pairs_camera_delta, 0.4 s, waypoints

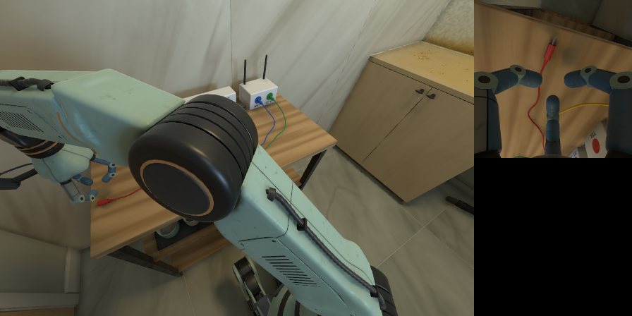R -363 73 447, 1 63 78, -22 -76 61, 30, tips 0 -23 133, 20 12 133, -20 12 133. Base. Camera 460, 0 -63 -78

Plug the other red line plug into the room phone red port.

position x=-4 y=+51 z=+45 rotation rx=+0.0 ry=-0.3 rz=-0.4 grip=-1 thumb thumb_x=+0 thumb_y=+0 thumb_z=+0 index index_x=+0 index_y=+0 index_z=+0 middle middle_x=+0 middle_y=+0 middle_z=+0 | base forward=+0 left=+0 turn_left=+0.0
